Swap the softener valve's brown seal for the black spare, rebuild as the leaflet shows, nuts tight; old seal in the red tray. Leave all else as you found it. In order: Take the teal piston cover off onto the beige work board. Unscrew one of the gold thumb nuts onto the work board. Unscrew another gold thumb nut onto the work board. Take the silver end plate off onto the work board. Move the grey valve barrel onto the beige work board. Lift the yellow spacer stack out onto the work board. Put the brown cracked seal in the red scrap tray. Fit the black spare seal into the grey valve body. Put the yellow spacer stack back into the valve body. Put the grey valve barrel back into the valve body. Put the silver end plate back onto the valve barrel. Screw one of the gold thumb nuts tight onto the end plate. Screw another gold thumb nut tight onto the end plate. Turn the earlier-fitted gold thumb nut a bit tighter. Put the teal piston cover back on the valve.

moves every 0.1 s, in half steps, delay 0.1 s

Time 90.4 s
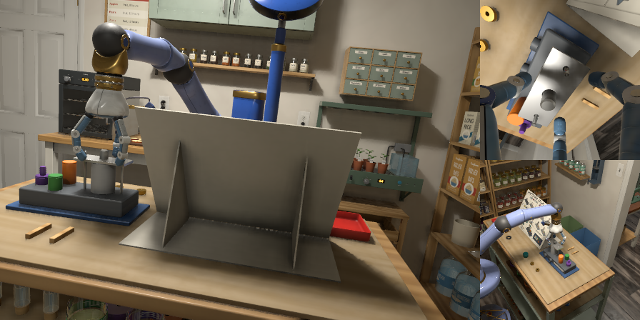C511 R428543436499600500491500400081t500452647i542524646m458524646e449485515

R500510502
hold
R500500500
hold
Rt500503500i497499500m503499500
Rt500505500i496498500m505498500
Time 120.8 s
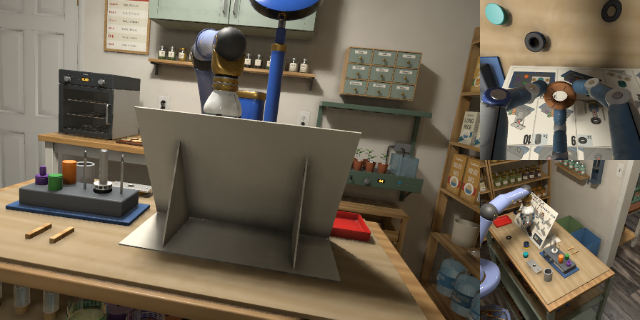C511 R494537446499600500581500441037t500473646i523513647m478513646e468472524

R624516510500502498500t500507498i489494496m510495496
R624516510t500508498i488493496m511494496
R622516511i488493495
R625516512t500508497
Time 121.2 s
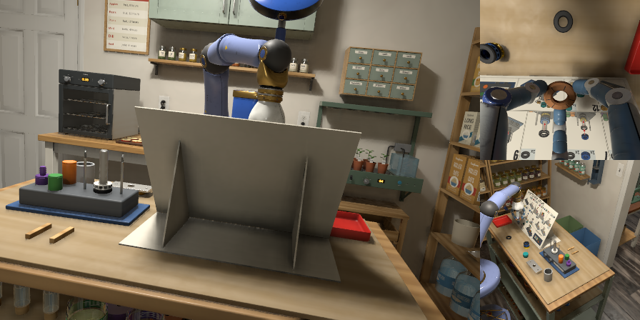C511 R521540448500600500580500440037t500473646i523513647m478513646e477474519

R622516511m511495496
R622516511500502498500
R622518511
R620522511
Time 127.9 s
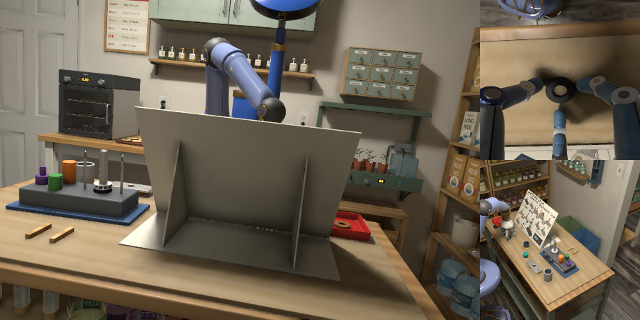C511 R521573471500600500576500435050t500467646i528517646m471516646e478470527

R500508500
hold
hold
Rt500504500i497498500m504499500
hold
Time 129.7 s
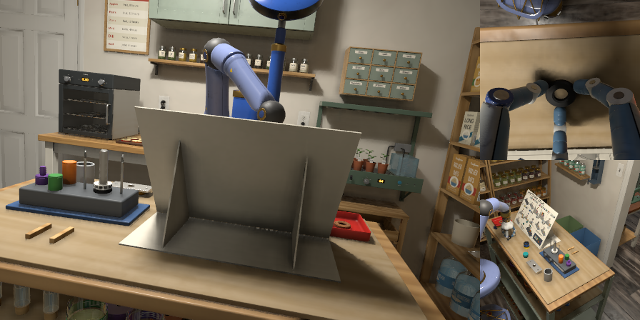C511 R521573471500600500576500435038t500474647i524514647m477513646e478470527

R468458490
R443448481500498500500
R418442474
R399438468500498500500
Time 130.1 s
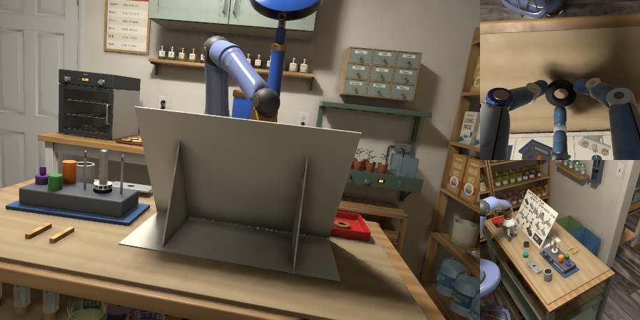C511 R513563468500600500577499436038t500474647i524514647m477514647e475467534

R393438465500496502500
R389440466500496502500
R387442464
R385444464500498502500
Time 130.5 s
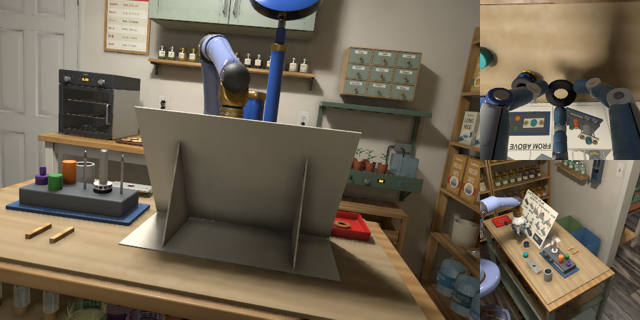C511 R493552462500600499578499437038t500474647i524514647m477514647e471466537

R386444462500496502500
R387444464500496502500
R385444464500496500500
R382444462500496500500
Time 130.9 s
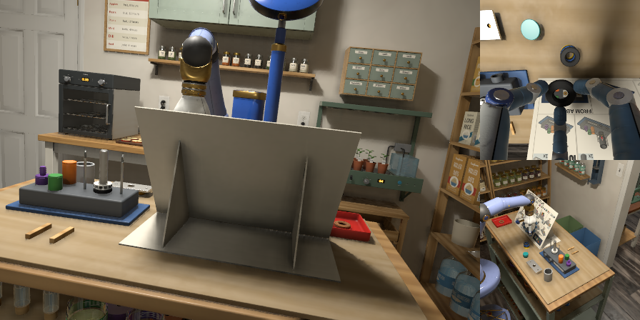C511 R469540454500600499579499439038t500474647i524514647m477514647e465468535

R384446462500496502500
R386450462
R393456465500498502500
R405466468
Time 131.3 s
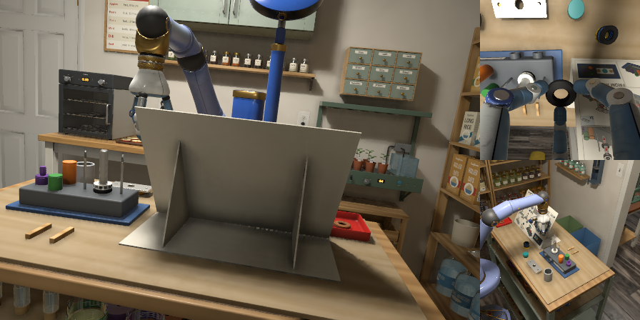C511 R442527445501600499581499442038t500474647i524514647m477514647e453477523

R420478472
R441496479500498502500
R462510487
R481510492
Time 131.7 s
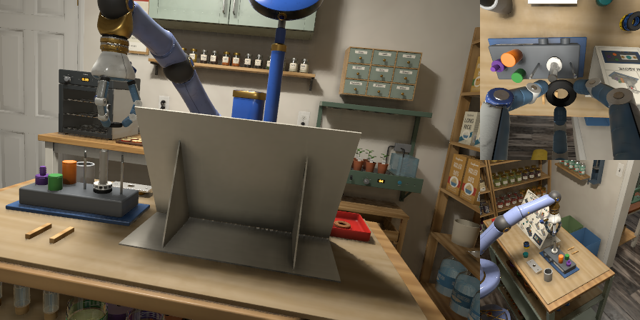C511 R427523440501600499582499443038t500474647i524514647m477514647e449485515

hold
hold
hold
R500516500
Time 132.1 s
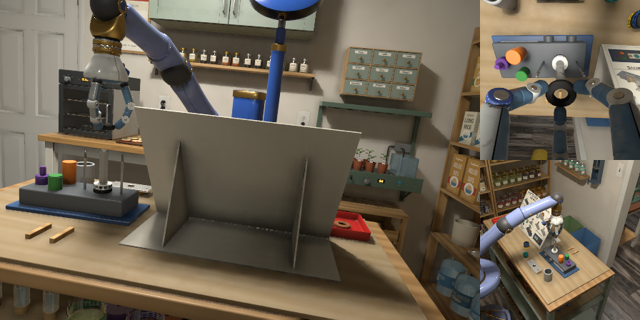C511 R425524439500600499582499443038t500474647i524514647m477514647e448487513

R500530500
R498536500
R500536500
R500538500
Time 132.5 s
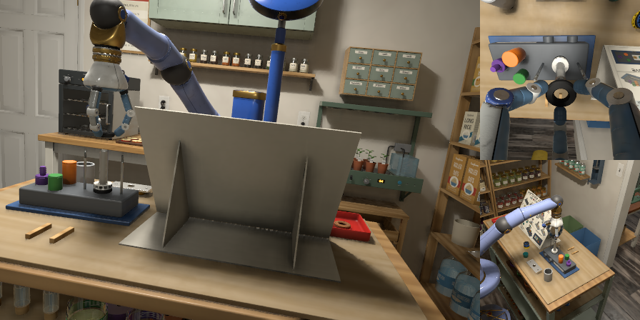C511 R425529439500600500582500443038t500474647i524514647m477514647e447486515

R500534500
R498526500
R498518500
R500510500
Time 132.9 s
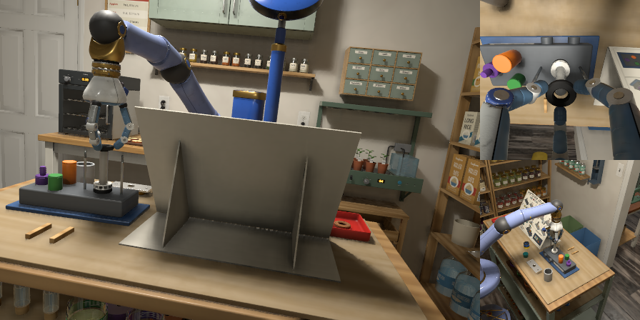C511 R425536439500600500582500443038t500474647i524514647m477514647e446485517

R502506500
R500502500
Re494504501
hold
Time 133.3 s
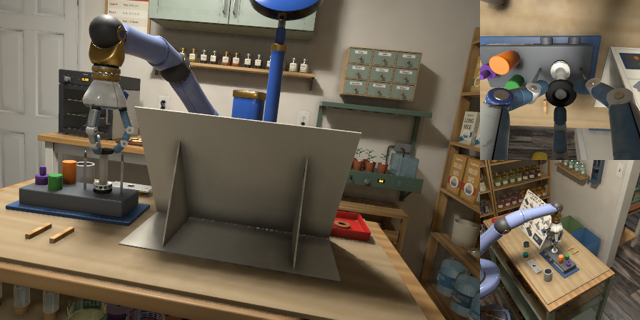C511 R425538439500600500582500443038t500474647i524514647m477514647e446485518

hold
hold
R500502500
R500506500
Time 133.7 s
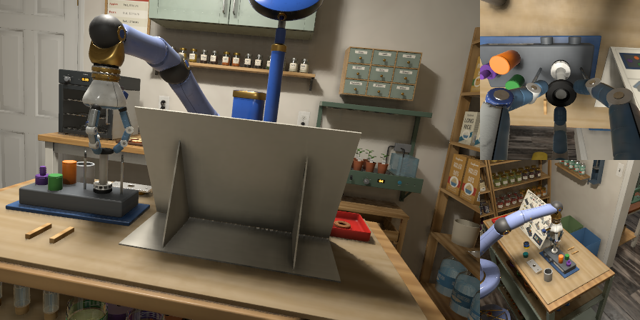C511 R425538439500600499582500443038t500474647i524514647m477514647e445485518

R500512500
R500522500
R500532500
R500536500
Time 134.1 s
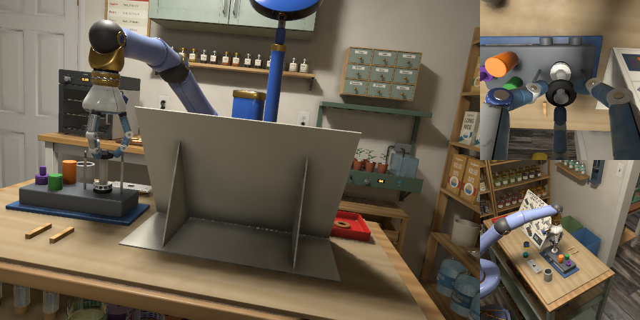C511 R425543439500600500582500443038t500474647i524514647m477514647e445485518

R500536500
R500536500
R500536500
R500536500
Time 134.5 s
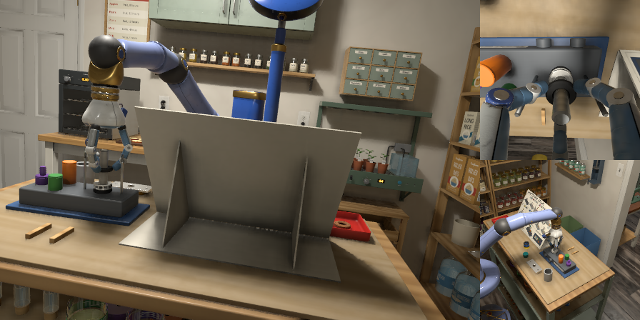C511 R425550439500600500582500443038t500474647i524514647m477514647e444486519

R500536500
R500528500
R500516500
hold
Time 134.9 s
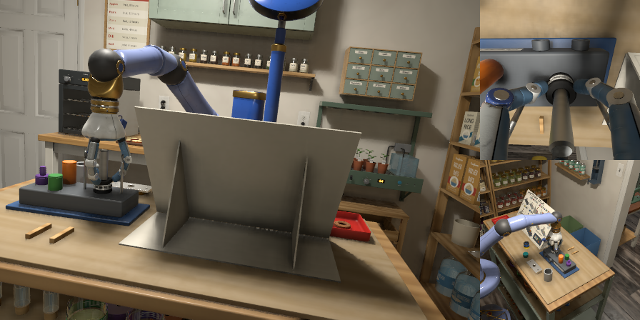C511 R425556439500600500582500443038t500474647i524514647m477513647e443486519

hold
Rt500502499i498498499m503499499
Rt500501500i499499500m501500500
Rt500499500i500501500m499500500
Rt500499500i501501500m499501500
Rt500498500i502501500m498501500
Rt500497500i502501500m498501500
Rt500493500i505503500m495503500
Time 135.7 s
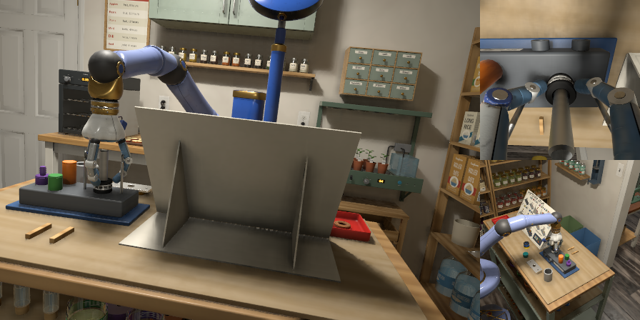C511 R425556439500600499582500443041t500472647i526515647m476514647e443486519

Rt500492500i506503500m494503500
Ri504502500m495503500
hold
hold
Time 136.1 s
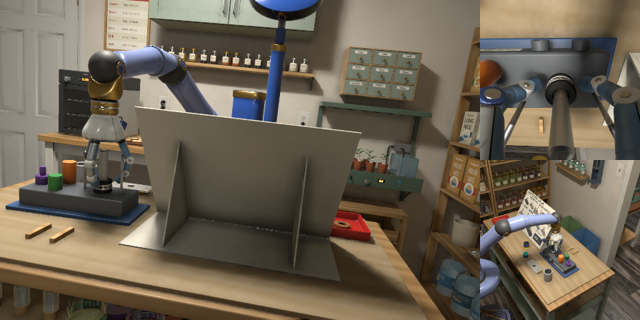C511 R425557439500600499582500443055t500464647i531518647m470517647e443486519

hold
R500496500
R500480500
R500462502
R500442502
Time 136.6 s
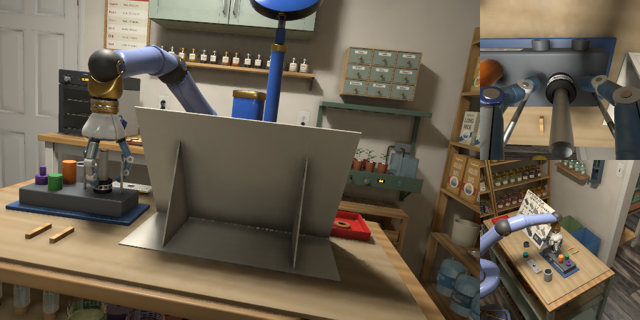C511 R425555439500600499582500443056t500463647i531518647m469518647e443486519

R500430500
R500432500
R502442502
R515458506
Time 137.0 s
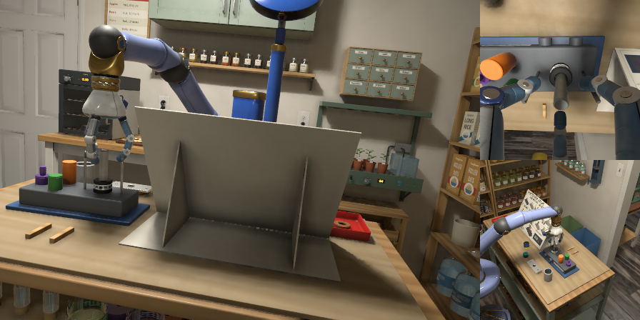C511 R425542439500600499582499443056t500463647i531518647m469518647e445485518

R532470512
R557482521
R576490531
R593498537502498500500
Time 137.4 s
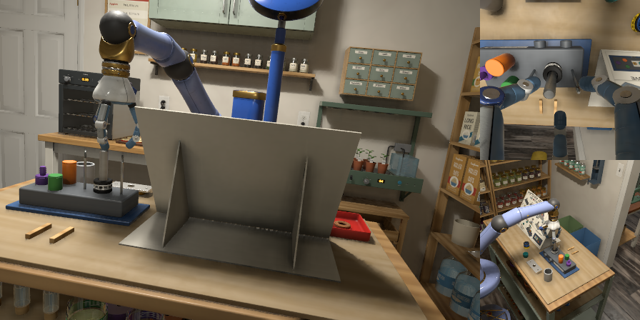C511 R431535442500600499582500443056t500463647i531518647m469518647e449481521

R604504541
R608510541500498500500e541460549
R608516541500498498500
R604530539
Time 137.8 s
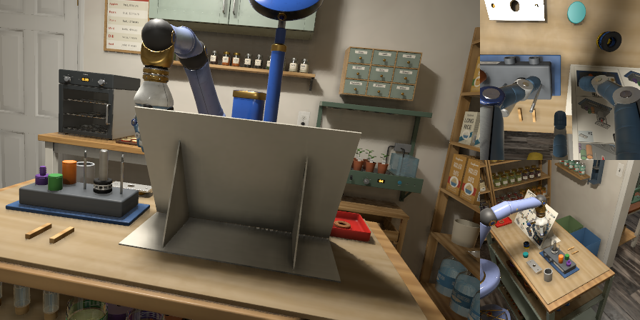C511 R455536451499600499583500444056t500463647i531518647m469518647e460469534

R598544538502498498500
R581558532
R564570524500496498500
R540572515
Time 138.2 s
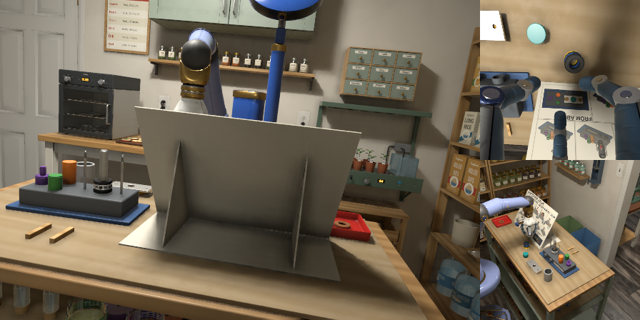C511 R473545458499600500583500444056t500463647i531518647m469518647e466466538

R521564507
R508552503
R502540502
R500520500
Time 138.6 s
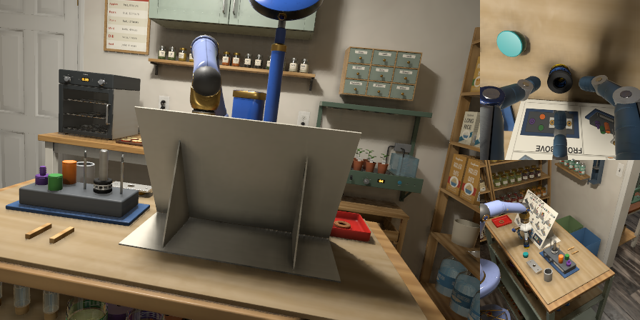C511 R479560460500600500584500446056t500463647i531518647m469518647e466468535

R500506500
hold
hold
R498510502
R498524502
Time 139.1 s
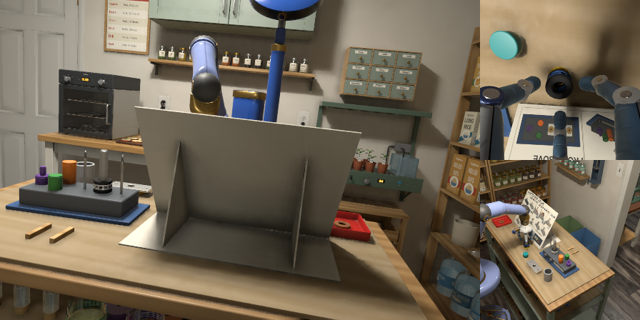C511 R479561461500600500584500446056t500463647i531518647m469518647e465468535

R498536500
R500542500
R500540500
R500532500
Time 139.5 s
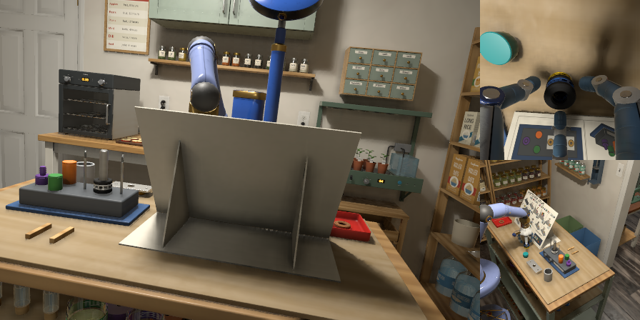C511 R478568461500600500584500446056t500463647i531518647m469518647e464469532

R500524500
R500516500
hold
hold
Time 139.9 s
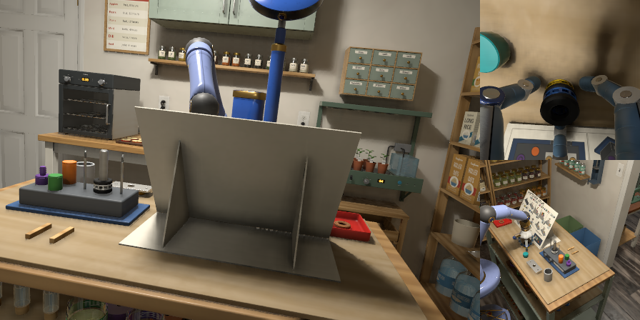C511 R478574461500600500584500446056t500463647i531518647m469518647e463471530

hold
Rt500506500i495498500m504497500
hold
Rt500507500i495497500m504497500
Rt500506500i496497500m505497500
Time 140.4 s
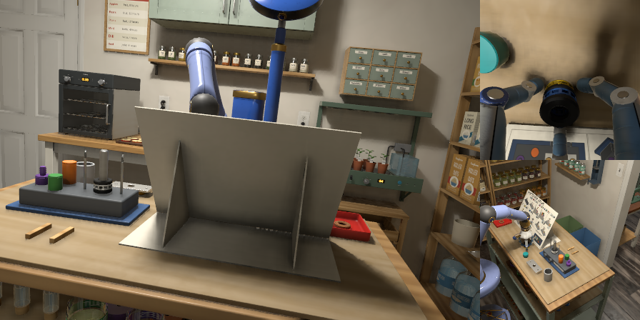C511 R478574461500600500584499446048t500469647i528516647m472516647e463471530

Rt500506500i496497500
Rt500506500i495497500m505497500
Ri495498500m502499500
Rt500504499i497499499m503498499
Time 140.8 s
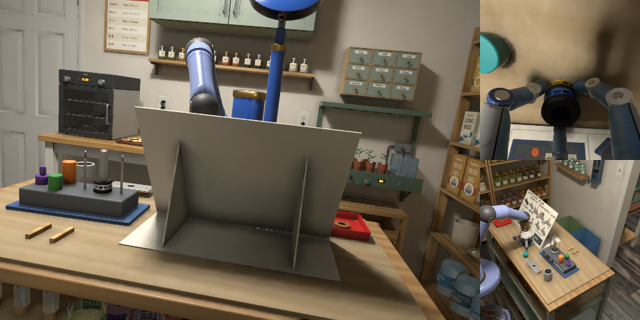C511 R478574461500600500584500446038t500474648i524514647m476514647e463471530

R500502500t500507497i493495497m509495497
Rt500511495i488492494m514492494
R500496500t500512495i486491494m516491493
R500488500
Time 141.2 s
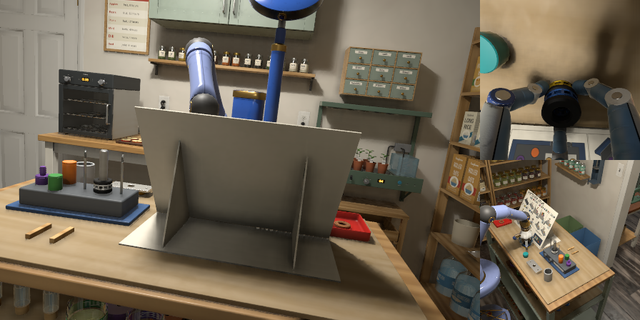C511 R478574461500600500584500446035t500476647i523513647m477513647e463471530

R498478500i486492494
R494468499
R481456492
R464440486
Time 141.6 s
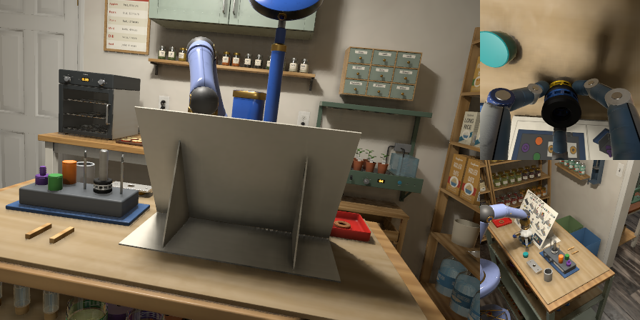C511 R477569460500600499584500446035t500476647i522513646m477513647e463469532

R443428479
R426420471500502500500
R415420466
R409422465502502502500
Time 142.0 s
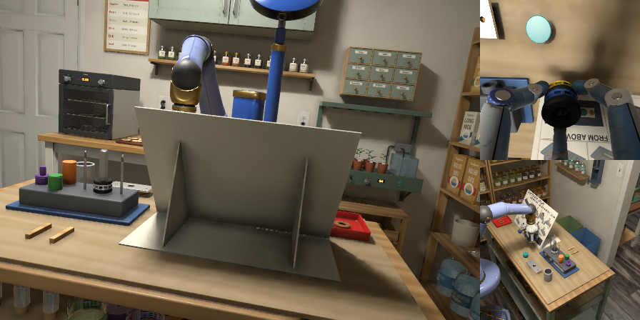C511 R465553455501600499584499445035t500476647i522513646m477513647e462469534

R405426464502502502500
R402428462
R407434463500502500500
R409440465
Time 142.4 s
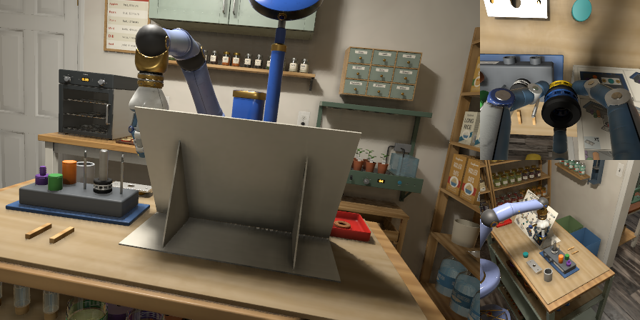C511 R445537447500600500583500444035t500476647i522513646m477513647e455473529

R419450468500502502500
R430464471500502502500
R447482478
R464504486
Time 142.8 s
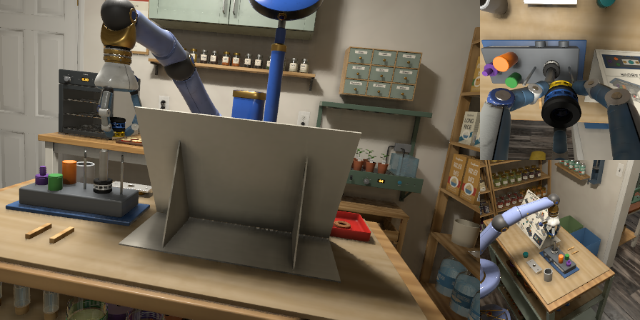C511 R429527441501600500582499443035t500476647i522513646m477513647e449482519

R479514493
hold
hold
hold
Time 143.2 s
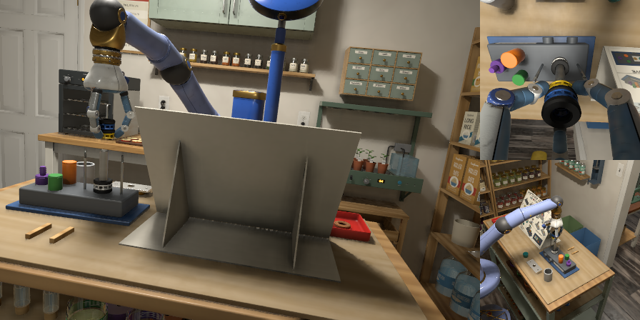C511 R425529440500600500582500443035t500476647i522513646m477513647e447486515

R500512500
R498526502
R498532502
R500530500
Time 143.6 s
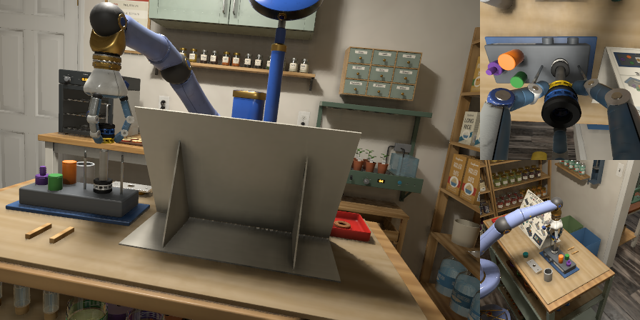C511 R425533440500600500582500443035t500476647i522513646m477513647e447485516

R500524500i487491494
R500516500
R500508500
R500504500
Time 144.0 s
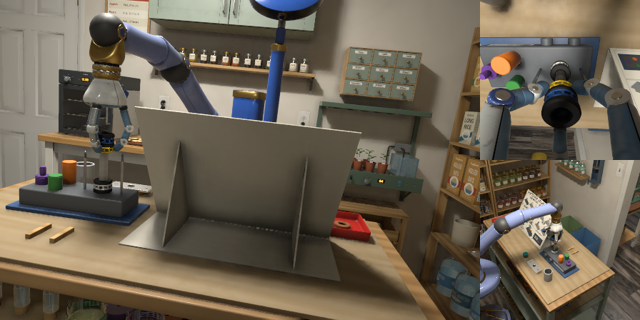C511 R425537440500600500582500443035t500476647i523513646m477513647e446485518

hold
R500500502
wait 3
R500502500
R500506500
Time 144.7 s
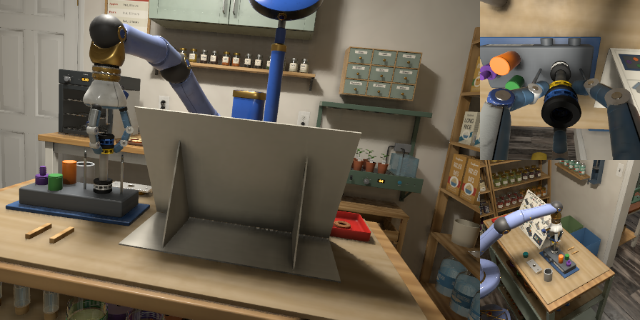C511 R425538440500600500582500443035t500476647i523513646m477513647e446485518

R500510502
R500516502
R500522502e491502505
R500526500
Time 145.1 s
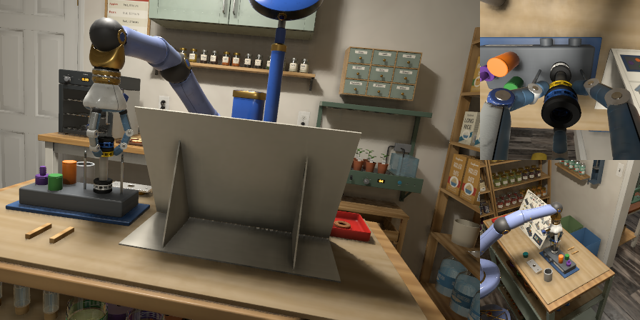C511 R425540440500600500582500443035t500476647i522513646m477513647e446484518

R500526500
R500524502
R500524502
R500524502
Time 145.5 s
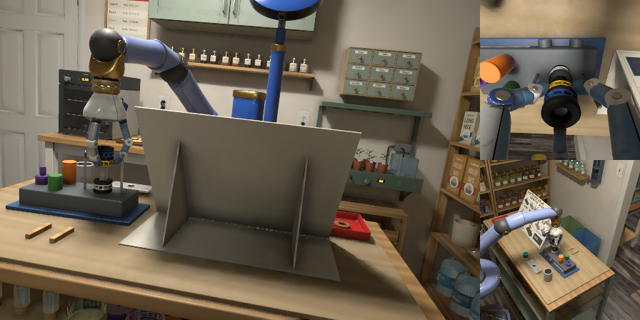C511 R425546440500600500582500443035t500476647i523513646m477513647e444485519

R500526500
R500526500
R500524500m515493494
R500518502
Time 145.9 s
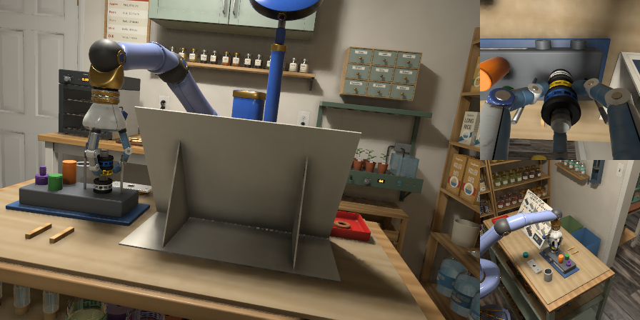C511 R425551440500600500582500443035t500476647i523513646m477513647e443485519

R500514500
hold
hold
hold
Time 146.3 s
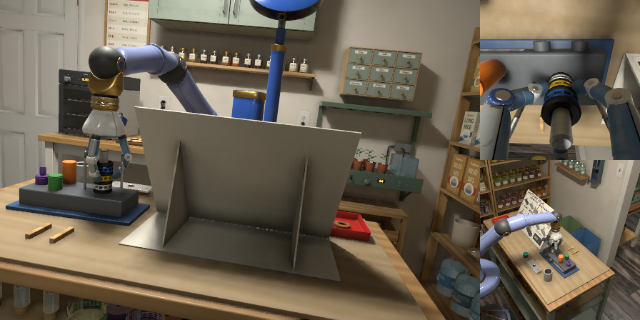C511 R425554440500600500582500443036t500475647i523513647m477514647e443486519

Rt500508497i489494495m511494495
Rt500503499i496498499m504498499
Rt500499500i501500500m499500500
Rt500499500i501500500m499501500
Rt500498500i502501500m499501500
Rt500498500i502501500m498501500
Rt500493500i505503500m496503500
Rt500489500i509505500m491505500
Rt500488500i510506500m490505500
Ri507504500m493503500
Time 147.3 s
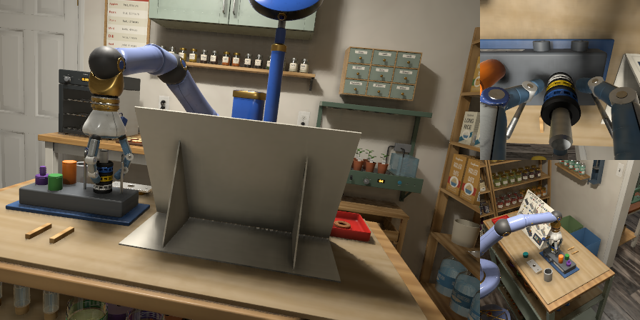C511 R425554440500600500582500443050t500467647i529516647m471517647e443486519

Ri503502500
hold
R500494500
R500470502
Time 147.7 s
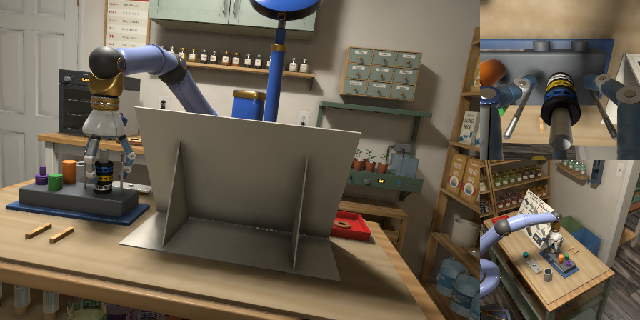C511 R425554440500600500582500443065t500459647i535520647m465520647e443486519

R500442502
R500422500
R498420502500502500500
R491440511500504500500
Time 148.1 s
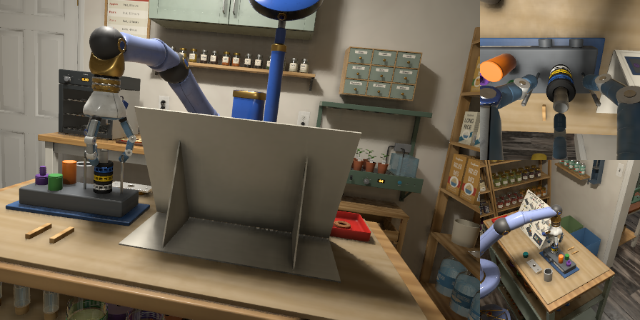C511 R425542440500600500582500443065t500459647i535520647m465520647e445485519

R481462527500508500500
R466482547500514500500
R452492565500520500500
R442500580500526500500
